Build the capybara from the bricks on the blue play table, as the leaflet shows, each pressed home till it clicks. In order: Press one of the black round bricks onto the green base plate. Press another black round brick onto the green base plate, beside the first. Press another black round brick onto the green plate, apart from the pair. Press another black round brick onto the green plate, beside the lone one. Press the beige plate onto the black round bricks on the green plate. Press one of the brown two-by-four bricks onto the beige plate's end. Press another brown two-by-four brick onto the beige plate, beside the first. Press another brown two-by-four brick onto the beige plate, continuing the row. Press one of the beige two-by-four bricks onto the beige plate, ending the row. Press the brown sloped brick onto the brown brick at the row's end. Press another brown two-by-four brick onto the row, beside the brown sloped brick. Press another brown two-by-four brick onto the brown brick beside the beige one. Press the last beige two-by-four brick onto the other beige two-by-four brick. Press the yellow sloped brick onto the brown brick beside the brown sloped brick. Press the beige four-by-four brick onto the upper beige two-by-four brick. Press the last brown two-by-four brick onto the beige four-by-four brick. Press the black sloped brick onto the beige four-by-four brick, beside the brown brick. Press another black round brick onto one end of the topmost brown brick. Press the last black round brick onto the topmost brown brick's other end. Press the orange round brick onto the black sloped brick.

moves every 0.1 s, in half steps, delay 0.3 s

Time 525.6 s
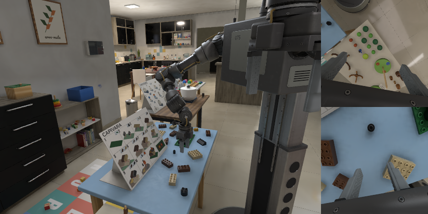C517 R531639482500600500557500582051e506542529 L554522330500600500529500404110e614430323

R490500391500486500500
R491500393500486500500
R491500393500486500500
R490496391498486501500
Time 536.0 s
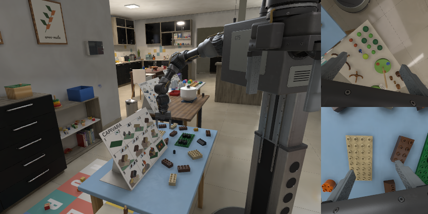C517 R500639565500600500599500486083e530520588 L554522330500600500529500404110e614430323

R496506502500504500500
hold
hold
R500526500501498502500
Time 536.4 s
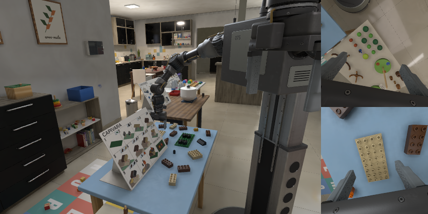C517 R493640567500600500594500466083e527522585 L554522330500600500529500404110e614430323

R497552499
R497556499
R497544499
R502528499
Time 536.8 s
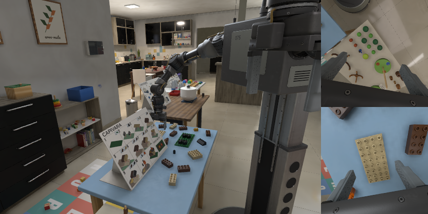C517 R493642568500600500594500466083e527523585 L554522330500600500529500404110e614430323

R502516499
R501506502
hold
hold
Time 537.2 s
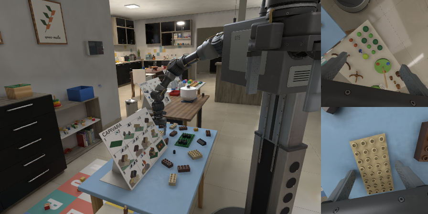C517 R493652567500600500594500466083e526531580 L554522330500600500529500404110e614430323

R499502498500500500460
R500500500500500500460
R500500500500500500460
R500500500500500500460
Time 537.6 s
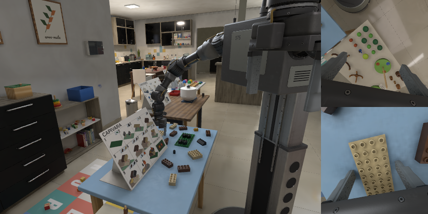C517 R493653567500600500594500466083e526531579 L554522330500600500529500404110e614430323

R500500500500500500460
R500500500500500500490
R500496500500500500490
R502474499500500500490e496476511
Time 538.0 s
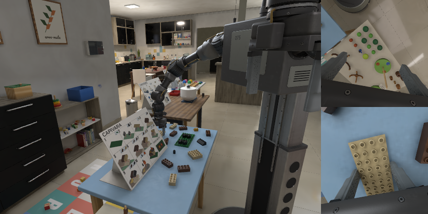C517 R493653567500600500594500466063e526531579 L554522330500600500529500404110e614430323

R504450498e501458523
R519436489
R538436477500502500500
R559436466
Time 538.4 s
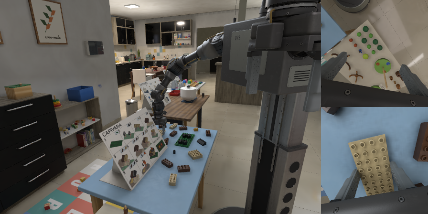C517 R493647567499600500594501466063e526527582 L554522330500600500529500404110e614430323

R575442457499502498500
R589458449499502498500
R594484446
R594512446499502498500
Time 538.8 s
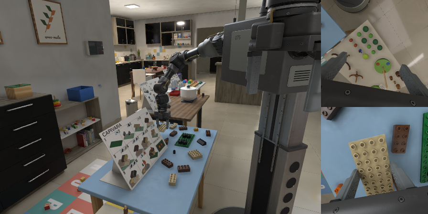C517 R502635562499600500594501465063e530519589 L554522330500600500529500404110e614430323

R589530449499504498500
R576530454
R564518462500502500500
R557512467e494522487
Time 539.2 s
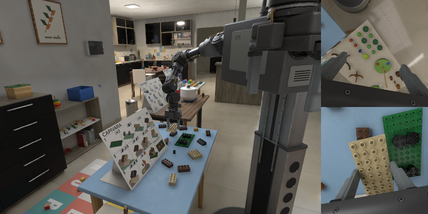C517 R521634550500600500593500464063e535518592 L554522330500600500529500404110e614430323

R551514472
R533522481
R514530492
R501522497
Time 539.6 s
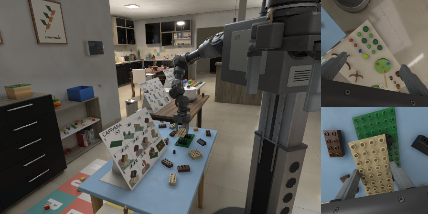C517 R536638541500600500593501463063e534526589 L554522330500600500529500404110e614430323

hold
hold
hold
R501508502
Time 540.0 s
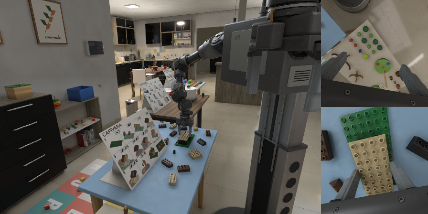C517 R538643540500600500593500463063e534529587 L554522330500600500529500404110e614430323

R501516502
R501516502
R500512500
R500510500
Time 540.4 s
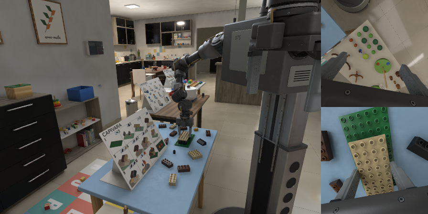C517 R538644541500600500593500462063e534530587 L554522330500600500529500404110e614430323

R500508500500502500500
R500506500
R500504500
hold
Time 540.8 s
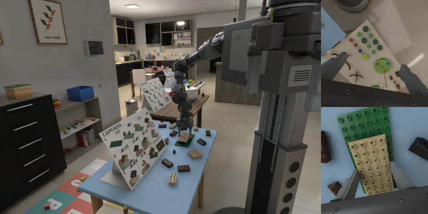C517 R538645541500600500593500463063e534531587 L554522330500600500529500404110e614430323

R500502500500500500500
hold
hold
R500502500500500500511
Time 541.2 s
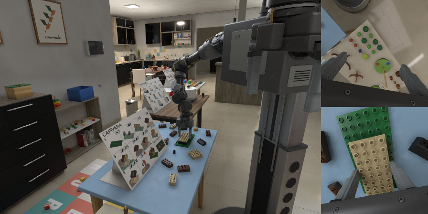C517 R538645540500600500593500462063e534531587 L554522330500600500529500404110e614430323

hold
hold
hold
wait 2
R500492500
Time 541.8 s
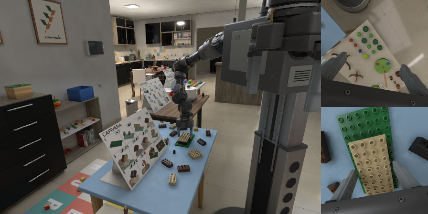C517 R538646540500600500593500462074e534531587 L554522330500600500529500404110e614430323

R500476500
R494472487
R485484461
R479496446500500500464
R477500447
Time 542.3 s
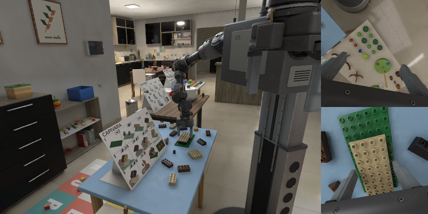C517 R538643540500600500593500462074e534529587 L554522330500600500529500404110e614430323

R484502463
R493506483e483506481
R501508497
R503510501
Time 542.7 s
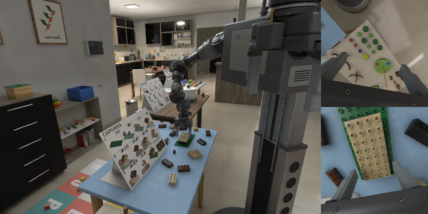C517 R534641531500600500593500462067e529532582 L554522330500600500529500404110e614430323

R501510502
R500510500
R500514500
R500518500
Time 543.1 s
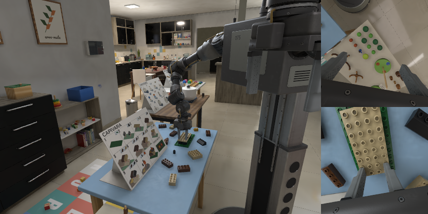C517 R533643529500600500593500462038e527534579 L554522330500600500529500404110e614430323

R500522500
R500522500
R501524502
R501528502
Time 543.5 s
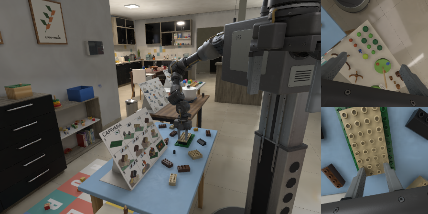C517 R533644529499600501593501462038e527534579 L554522329500600500529500404110e614430323

R501530502
hold
R501516502
R501492502
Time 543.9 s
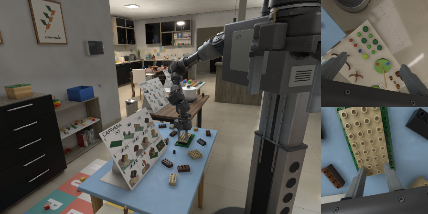C517 R533644529500600501593501462038e527534579 L555522329500600500529500404110e614430323

R504482515
R514484538
R524494551
R524500551
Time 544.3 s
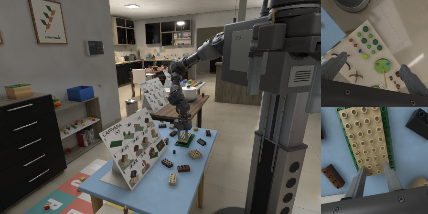C517 R533643529500600501593500462038e527534579 L554522330500600500529500404110e614431323

R515502535
R505506517
R499508503
R499510498
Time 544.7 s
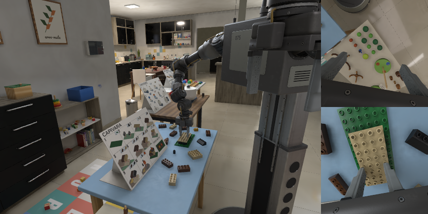C517 R537641539499600500593501462038e534529588 L554521330500600500529500404110e614430323

R502510499
R501510502
R501512502
R501516502
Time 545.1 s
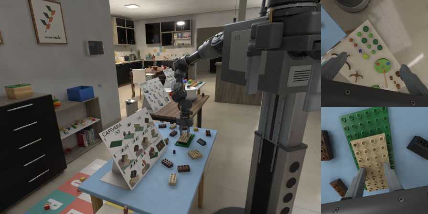C517 R537643540500600500593500462038e534529588 L554522330500600500529500404110e614430323

R501522502
R501526502
R501528502
R501530502
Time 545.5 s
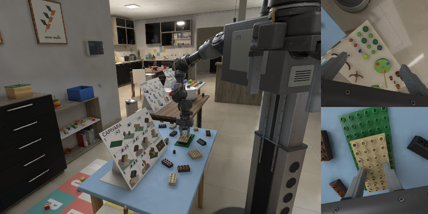C517 R538643540500600500593501462038e534530587 L554522329500600500529500404110e614430323

R500530500
R500532500
R500534500
R501536502
